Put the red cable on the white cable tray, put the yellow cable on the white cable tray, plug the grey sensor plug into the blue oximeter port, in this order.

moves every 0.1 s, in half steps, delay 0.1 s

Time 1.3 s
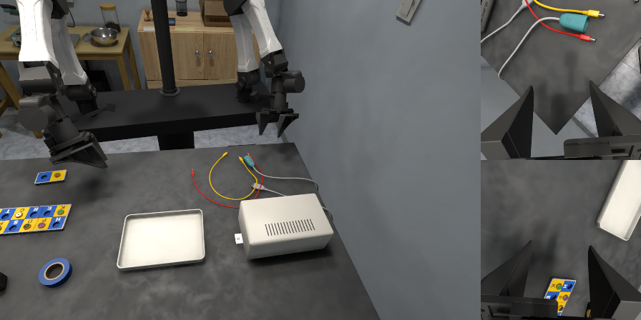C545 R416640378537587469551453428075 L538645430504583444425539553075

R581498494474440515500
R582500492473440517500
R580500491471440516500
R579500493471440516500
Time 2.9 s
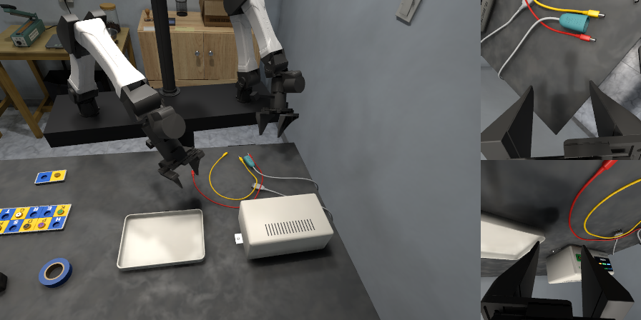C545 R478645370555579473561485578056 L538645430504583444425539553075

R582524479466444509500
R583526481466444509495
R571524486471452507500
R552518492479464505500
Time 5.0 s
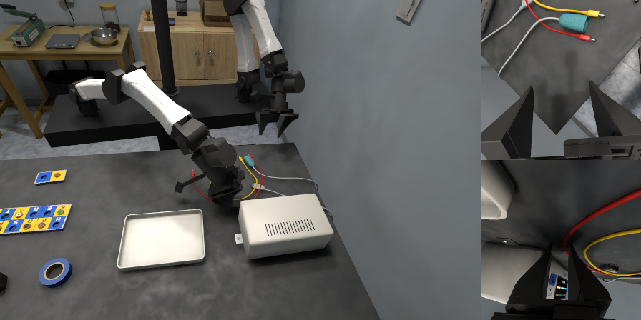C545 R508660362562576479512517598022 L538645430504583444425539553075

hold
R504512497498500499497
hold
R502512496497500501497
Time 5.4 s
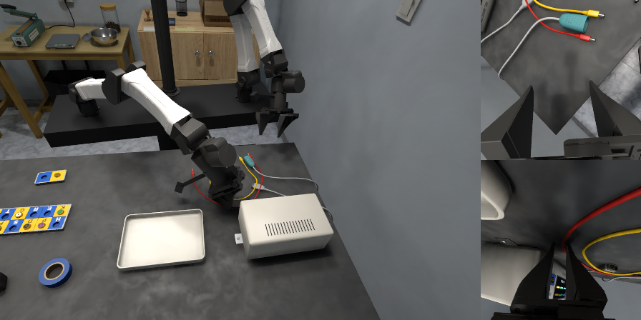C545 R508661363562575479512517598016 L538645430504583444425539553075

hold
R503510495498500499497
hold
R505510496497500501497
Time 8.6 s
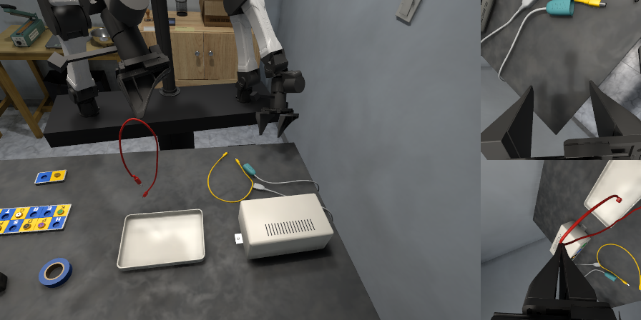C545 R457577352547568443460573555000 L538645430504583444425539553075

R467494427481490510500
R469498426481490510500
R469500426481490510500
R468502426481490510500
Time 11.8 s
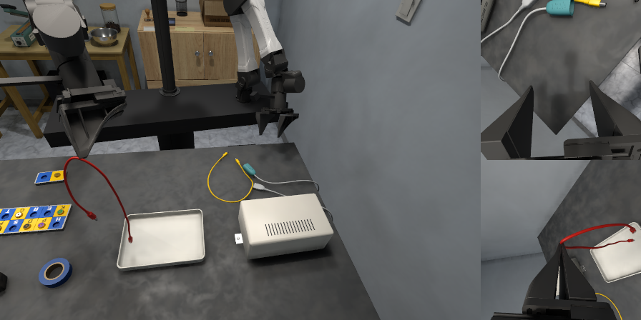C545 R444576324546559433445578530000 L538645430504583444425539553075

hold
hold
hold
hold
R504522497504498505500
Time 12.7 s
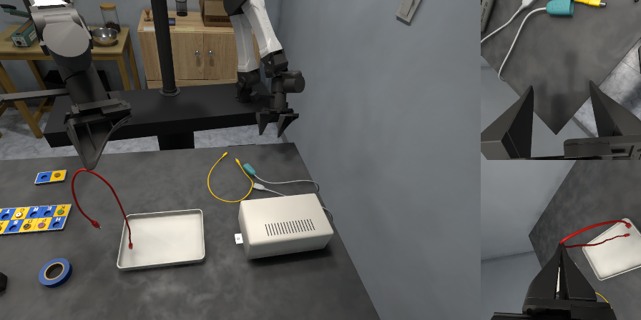C545 R446585324544565438441573535000 L538645430504583444425539553075

R556546531510494499500
R561540535509494496500
R565538535507494495500
R566538534507494495500
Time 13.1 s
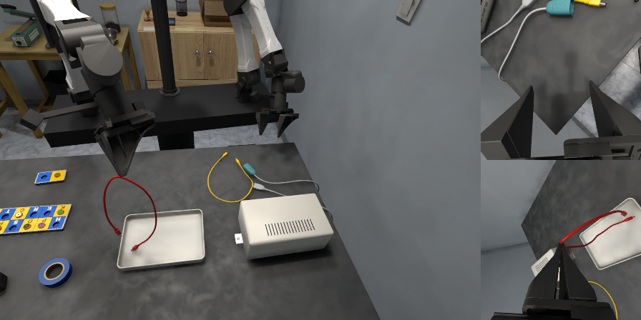C545 R456593330547569444440571538000 L538645430504583444425539553075

R569536533507494495500
R570538531507494495500
R570538531507494495500
R570538531507496495500
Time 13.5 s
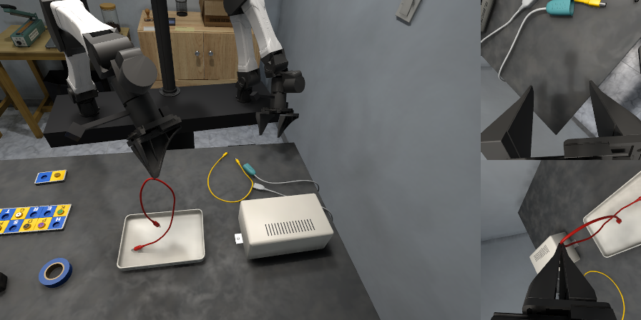C545 R469600336551570450441571539000 L538645430504583444425539553075

R570540527507498492500
R562550511507502490500
R549560494509508487500
R535568478510514485500
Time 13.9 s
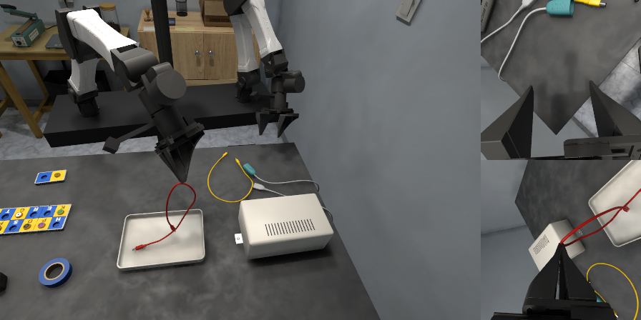C545 R481609340554570454444571542000 L538645430504583444425539553075

R523570467510520482500
R519572465510522481500
R517574468512522482500
R515578476514522483500
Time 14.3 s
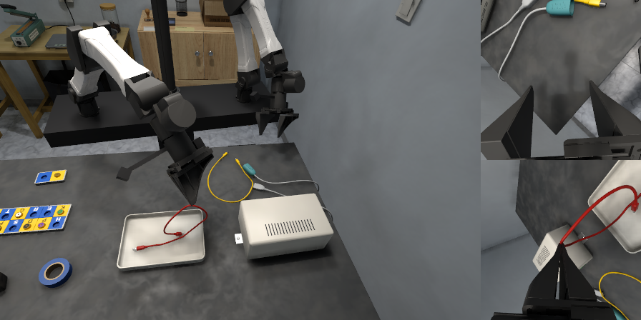C545 R485622334556567451458574553000 L538645430504583444425539553075

R512580486518524483500
R506580494522526485500
R496580498526526487500
R472568496524526493500
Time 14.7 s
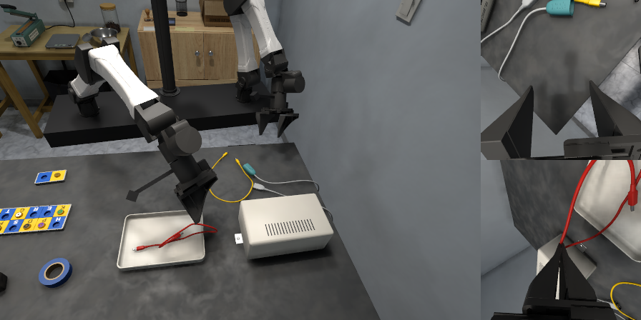C545 R487637332555567451475569567000 L538645430504583444425539553075

R447554492523528499500
R433544489521526503500
R428540490521524507500
R421538487520524509500
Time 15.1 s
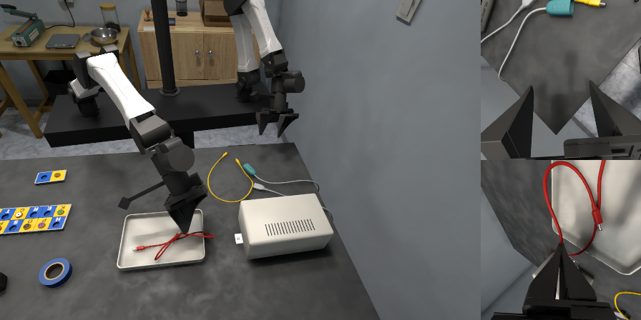C545 R478646330548574452488559580000 L538645430504583444425539553075

R417534485520524509500
R417534485521522507500
R421534487519522506500
R432530488517520507500
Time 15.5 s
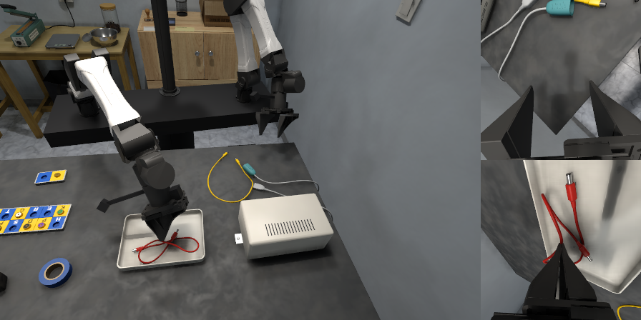C545 R463652328538582456498548588000 L538645430504583444425539553075

R447522489513516505500
R467514494
R485506499504504502500
hold
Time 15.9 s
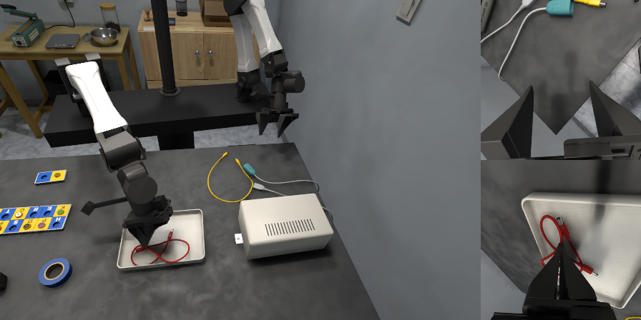C545 R455656326532585459504542591000 L538645430504583444425539553075

hold
hold
hold
hold
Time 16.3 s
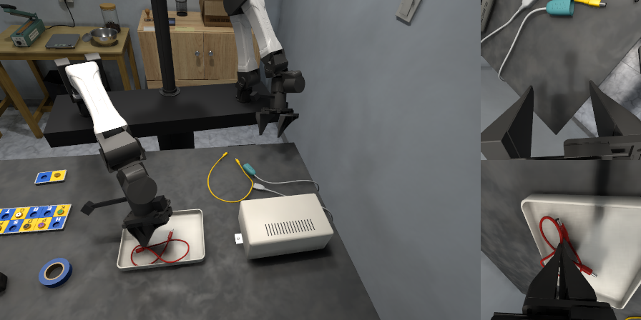C545 R454656326532586459504542591000 L538645430504583444425539553075

hold
hold
hold
hold
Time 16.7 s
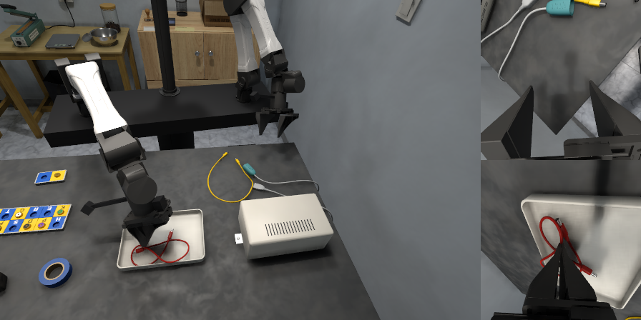C545 R454656326532586459504542591000 L538645430504583444425539553075

hold
hold
hold
hold
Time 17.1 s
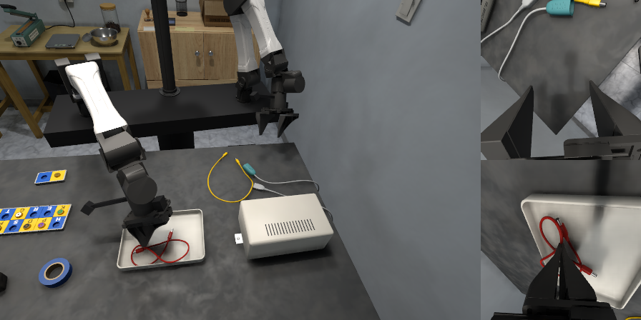C545 R454656326532586459504542591000 L538645430504583444425539553075

hold
hold
hold
hold
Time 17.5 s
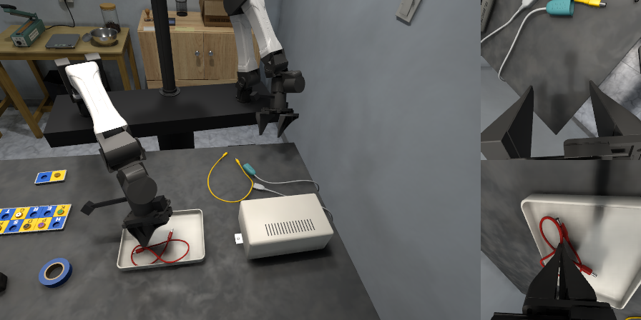C545 R454656326532586459504542591000 L538645430504583444425539553075

R502504517
R503504531
R502502538
R502500533500500500540
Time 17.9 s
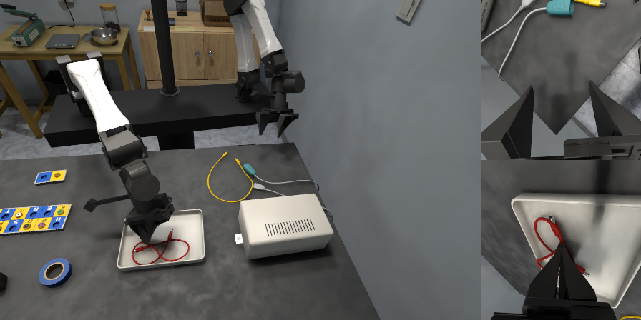C545 R455656329531586459504541591000 L538645430504583444425539553075

R502500522
hold
hold
hold
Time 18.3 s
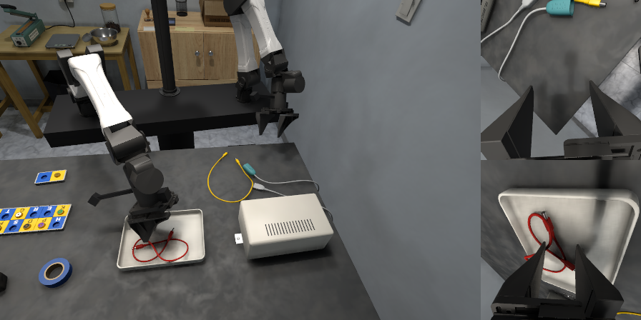C545 R455657333531586460504541591040 L538645430504583444425539553075

hold
R498494499500502500519
R495476502509502505500
R491456504515500510514
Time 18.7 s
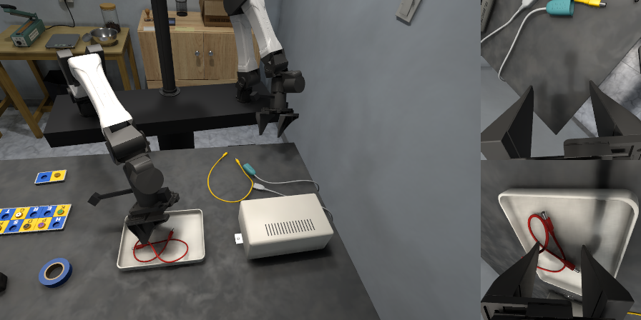C545 R455656333531586460504541591059 L538645430504583444425539553075

R485434510517500514500
R481426519516500513500
R487418532512502507500
R500418546508506498500
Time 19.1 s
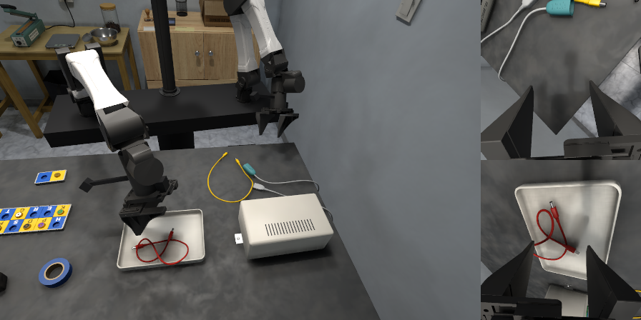C545 R453644335525592469501532595070 L538645430504583444425539553075

R533436570507514488500
R568458592506522481500
R595492602509526475500
R608516599512528470500
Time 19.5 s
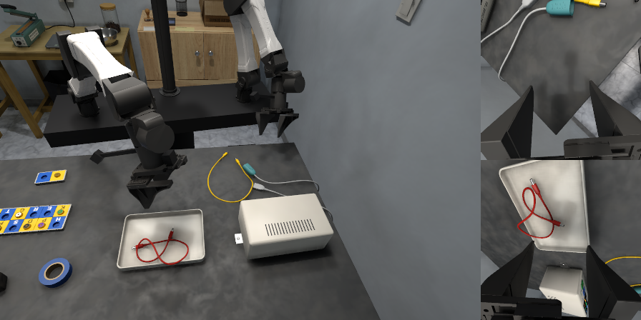C545 R460634349529591471513527595070 L538645430504583444425539553075

R616536597513528468500
R616546593514528469497
R608556574515524472500
R594562553515520476500
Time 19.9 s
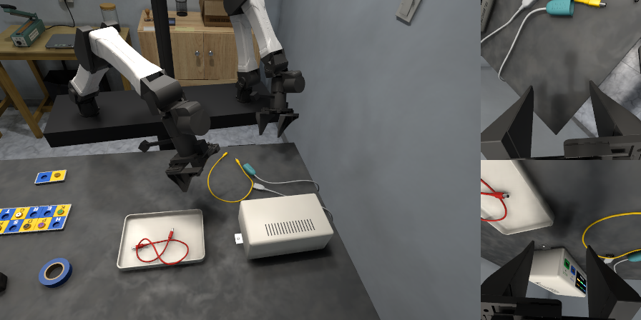C545 R481640366541587472534514593067 L538645430504583444425539553075

R574558536512516482497
R553542524508510489500
R530524512506506494497
hold
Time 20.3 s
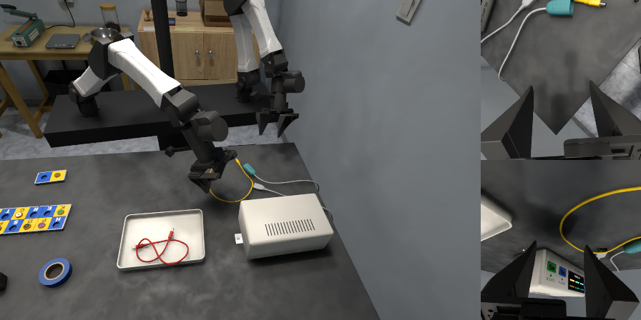C545 R494650373548584474544503590061 L538645430504583444425539553075

R504504500501500498497
hold
R502502501500500500497
hold
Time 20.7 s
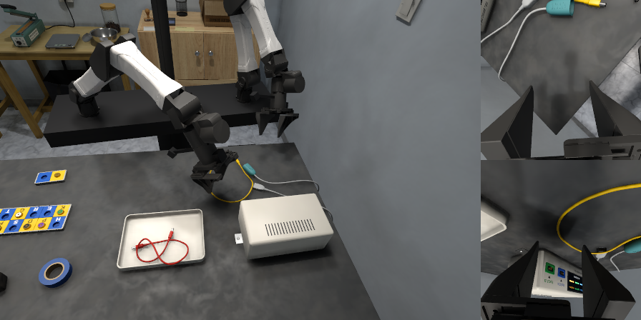C545 R495650373548584474544502590055 L538645430504583444425539553075

R500500500500500500497
hold
R500502500500500500497
hold
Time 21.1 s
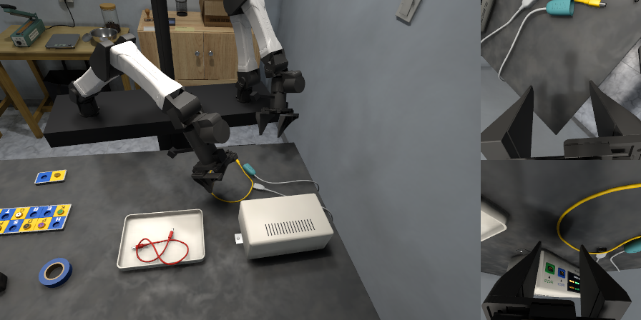C545 R495650373548584474544502590049 L538645430504583444425539553075

R500500500500500500497
hold
R502506496500500500497
R510524490
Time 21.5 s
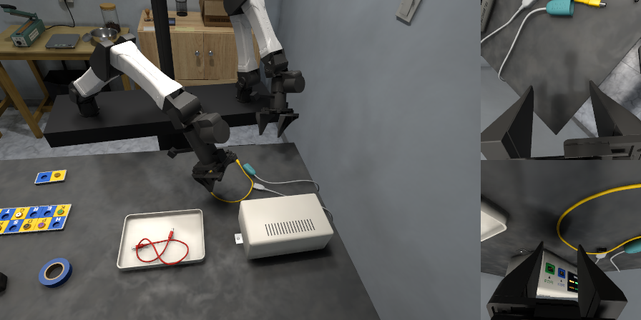C545 R495650373548584474544502590043 L538645430504583444425539553075

R519540485500500500497
R520546484
R518542487499500502497
R515538490
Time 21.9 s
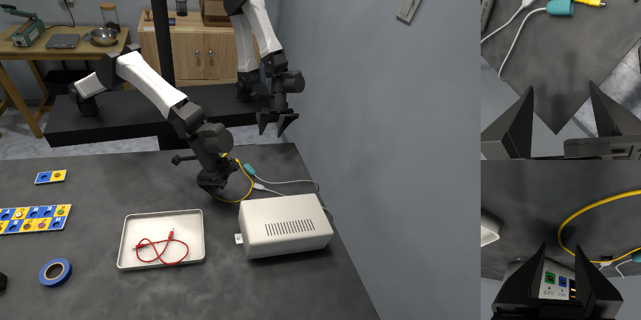C545 R498657371548584474544502590037 L538645430504583444425539553075

R509532491500500500497
R506520497
R504510497500498500497
hold
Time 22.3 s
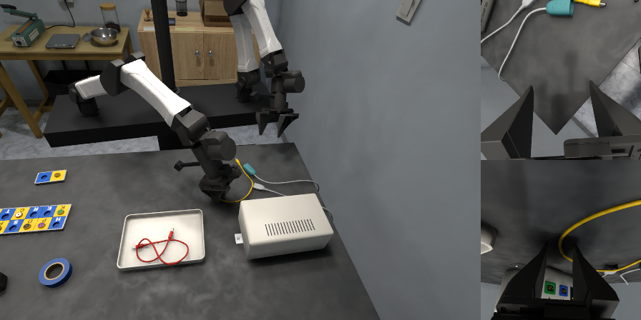C545 R499661369547584474544503590031 L538645430504583444425539553075

R504508500498498499497
hold
R503508499501500498497
R503510499
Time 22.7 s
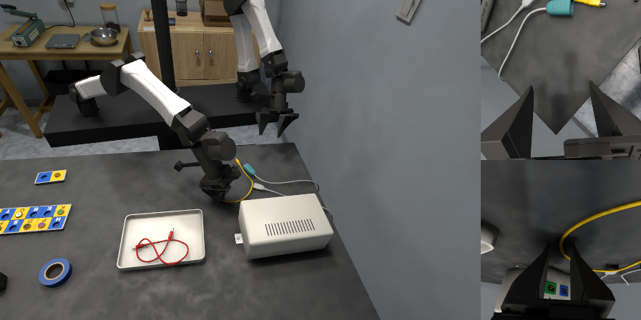C545 R499661369548584474544503590025 L538645430504583444425539553075

R504508500501500498497
hold
R504508502501500498497
hold
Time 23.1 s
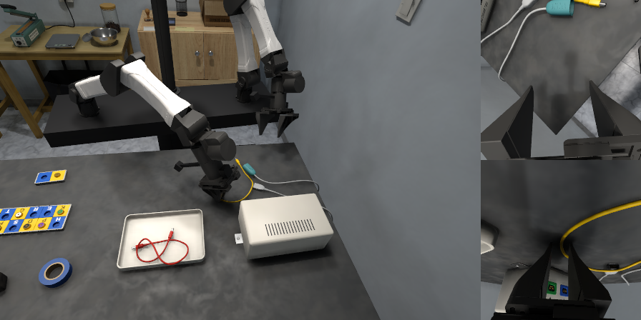C545 R500661369548584473544503590019 L538645430504583444425539553075

R500510500500500500497
hold
R500510500502500501497
hold
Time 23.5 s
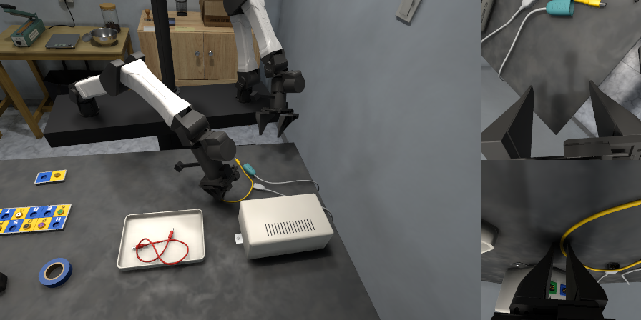C545 R500661369548584473544503590014 L538645430504583444425539553075

R501508503500500500497
R502508501
R500510500500500500497
hold
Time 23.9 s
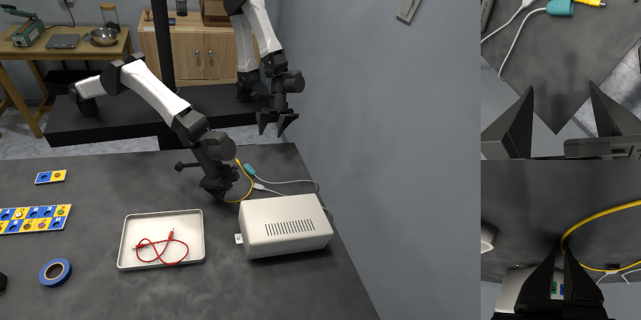C545 R500661369548583473544503590007 L538645430504583444425539553075

R500508500502500501497
hold
R499502502
R500480500
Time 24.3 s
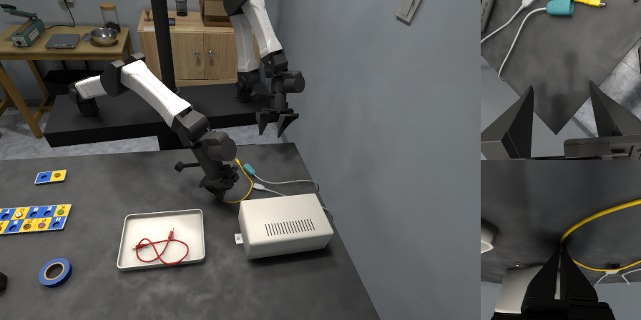C545 R500661369548584473544503590002 L538645430504583444425539553075

R499452502500498500500
R495422502497496501500
R484400500491492504500
R467382498484486509500
